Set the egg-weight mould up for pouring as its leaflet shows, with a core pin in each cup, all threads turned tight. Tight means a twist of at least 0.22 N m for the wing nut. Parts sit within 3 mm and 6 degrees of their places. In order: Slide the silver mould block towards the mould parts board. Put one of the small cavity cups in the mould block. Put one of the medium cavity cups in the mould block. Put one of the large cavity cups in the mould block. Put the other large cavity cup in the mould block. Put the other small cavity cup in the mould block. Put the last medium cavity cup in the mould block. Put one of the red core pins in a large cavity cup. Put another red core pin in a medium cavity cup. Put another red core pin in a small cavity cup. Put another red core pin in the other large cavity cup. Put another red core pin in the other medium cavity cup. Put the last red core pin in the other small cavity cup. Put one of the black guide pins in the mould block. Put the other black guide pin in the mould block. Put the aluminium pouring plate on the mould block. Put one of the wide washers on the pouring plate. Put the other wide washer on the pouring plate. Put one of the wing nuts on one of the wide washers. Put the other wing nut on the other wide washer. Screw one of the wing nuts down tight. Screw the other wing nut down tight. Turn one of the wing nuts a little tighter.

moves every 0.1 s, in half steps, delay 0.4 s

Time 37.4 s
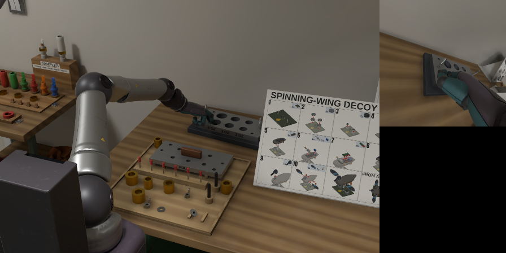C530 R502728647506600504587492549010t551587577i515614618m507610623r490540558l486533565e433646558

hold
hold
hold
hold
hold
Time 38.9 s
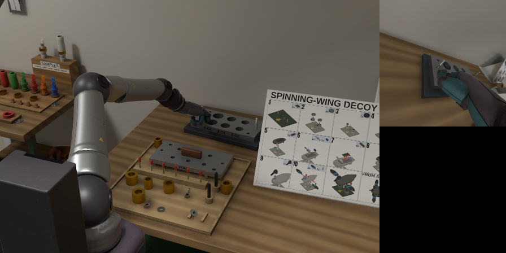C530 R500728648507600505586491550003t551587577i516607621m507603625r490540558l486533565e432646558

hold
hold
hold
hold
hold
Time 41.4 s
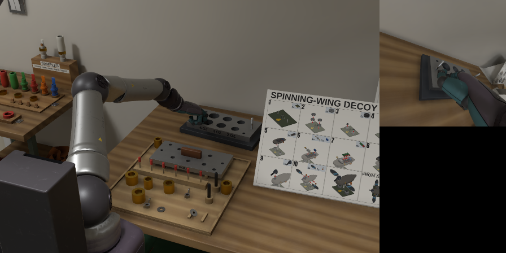C530 R499728648507600505585491551000t551587577i518599623m509595625r490540558l486533565e431646557

hold
hold
hold
hold
hold
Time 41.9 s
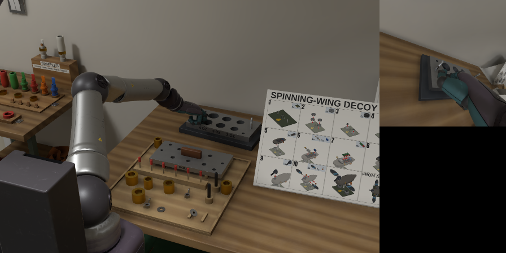C530 R498728648507600505585491552000t551587577i519598624m509594625r490540558l486533565e431646557

hold
hold
hold
hold
hold
Ri504483501
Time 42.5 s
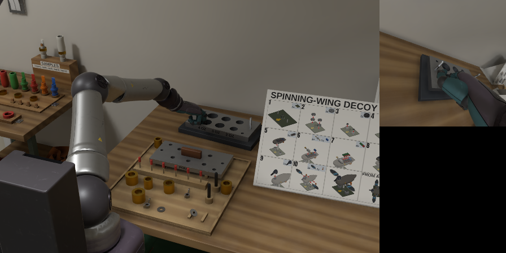C530 R498728649507600505585491552000t551587577i519596624m509593625r490540558l486533565e431646557

hold
R479508501
R474506500i504485501
R468506497
R464506493497496503500i503484501
R461506494
R460506492
R460506492
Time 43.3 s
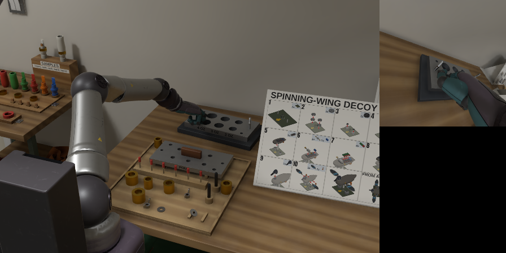C530 R498728649507600505585491552000t551587577i520595624m509592625r490540558l486533565e431645557

R460506492
R458506494
R458506494
R458506494
R458506494
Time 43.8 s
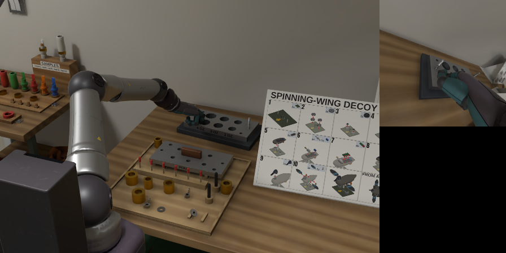C530 R496728647507600505585492552000t551587577i520600623m510598624r490540558l486533565e429644557

R457506495i503476503
R455506494
R454506496
R454506496
R454504496
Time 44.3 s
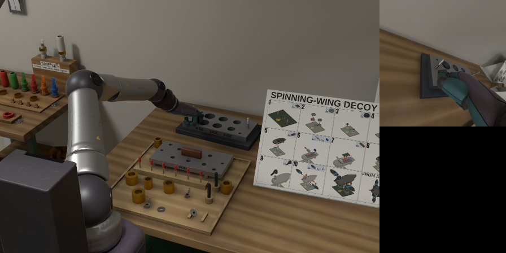C530 R494728646506600504585492552001t551587577i520603622m510601624r490540558l486533565e427643556

R453504494
R453504494
R451504496
R451506496
R451506496
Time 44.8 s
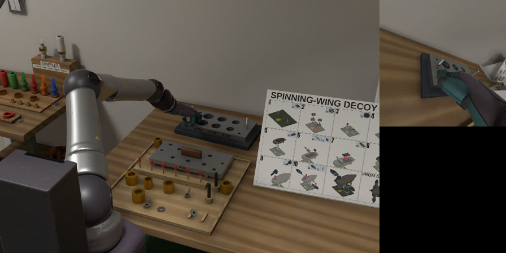C530 R493728646506600504586492551003t551587577i520605622m510603624r490540558l486533565e426643556

R450506495
R450506495
R449504496
R449504496
R449504496
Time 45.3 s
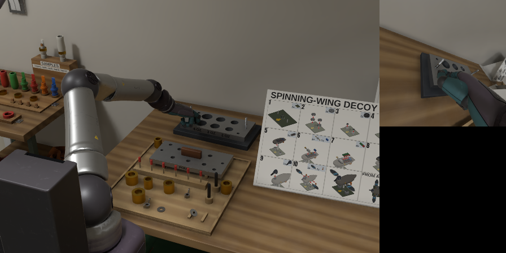C530 R491728645506600504586493551004t551587577i520607621m510605624r490540558l486533565e424642555

R449504496
R449504496
R449504496
R447504495
R447504495
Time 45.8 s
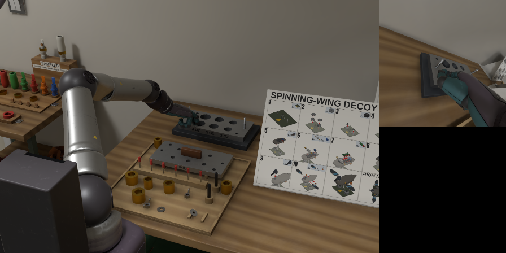C530 R489728644506600504586493551005t551587577i520608621m510606623r490540558l486533565e423641555

R446504496
R446504496
R446504496
R446504496
R446504496
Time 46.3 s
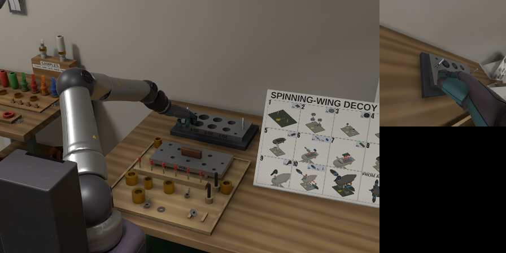C530 R488728643506600504586493551006t551587577i520609621m510607623r490540558l486533565e421641554

R446504496
R446504496
R446504496
R444504498
R444504498
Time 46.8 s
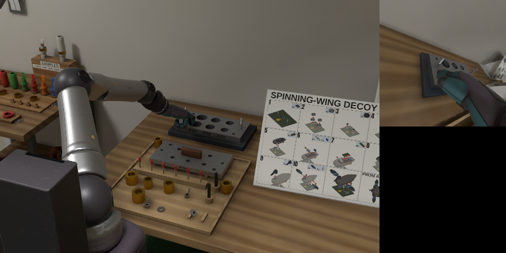C530 R486728643506600504586493551007t551587577i520609621m510608623r490540558l486533565e420640553

R444504498
R446504496
R446504496
R444504498
R444504498
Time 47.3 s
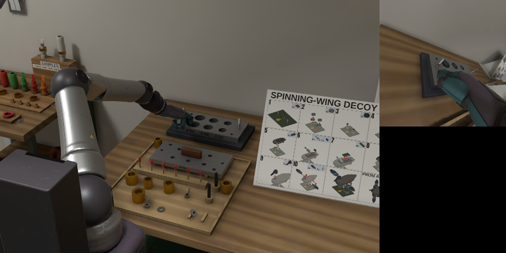C530 R484728642506600504586493550007t551587577i519609621m510608623r490540558l486533565e418640553

R443504497
R443504497e471508494
R443504497
R444504498
R443504497
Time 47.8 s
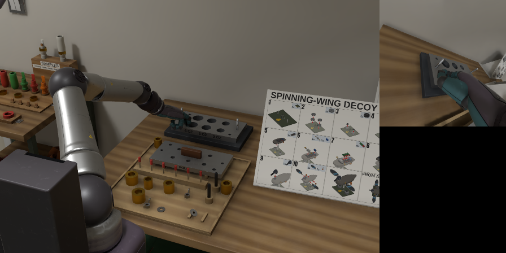C530 R482728642506600504586493550007t551587577i519609621m510608623r490540558l486533565e417640552

hold
R447504498
hold
hold
hold
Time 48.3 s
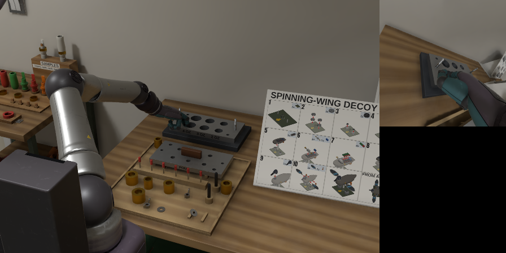C530 R480728641506600504586493550007t551587577i519610620m510609623r490540558l486533565e415640552

hold
hold
hold
hold
hold
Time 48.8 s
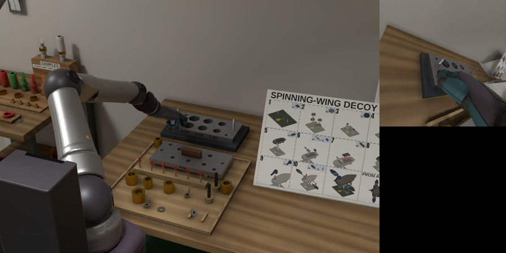C530 R479728641506600504586493550007t551587577i519609621m510608623r490540558l486533565e414640551

hold
R460506501
R457506501
R454506499
R453506500
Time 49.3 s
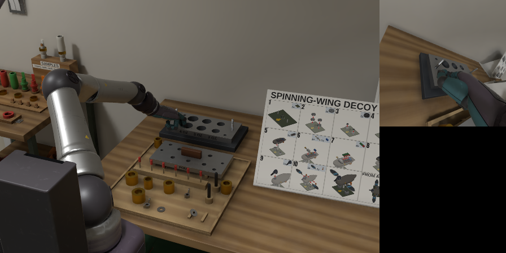C530 R478728641506600504586493551005t551587577i519607621m510606624r490540558l486533565e413640551

R452504499
R452504499
R450504498
R450504498
R450506498
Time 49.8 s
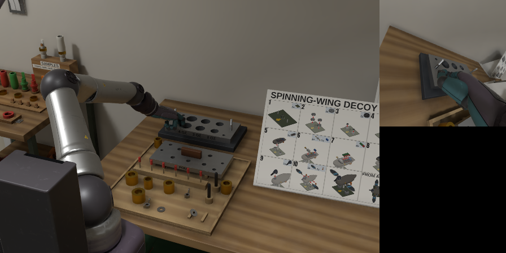C530 R477728640506600504586492551004t551587577i519607621m510605624r490540558l486533565e412640551

R450506498
R447506498
R447504498
R447504498
R447504498
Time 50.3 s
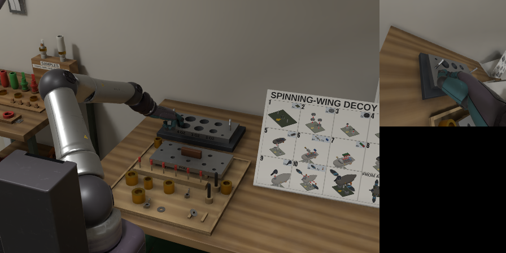C530 R476728640506600504586492551005t551587577i519607621m510606624r490540558l486533565e411640550

R446504496
R446504496
R444504498
R444504498
R444504498
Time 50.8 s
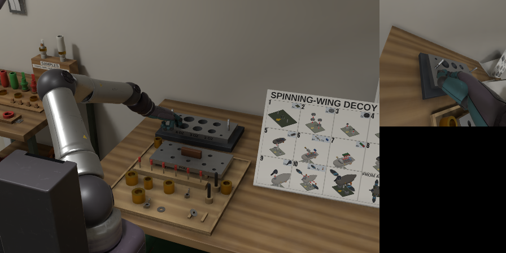C530 R474728640506600504586493550006t551587577i519608621m510607623r490540558l486533565e410640550

R444504498
R444506498
R444506498
R444506498
R444504498
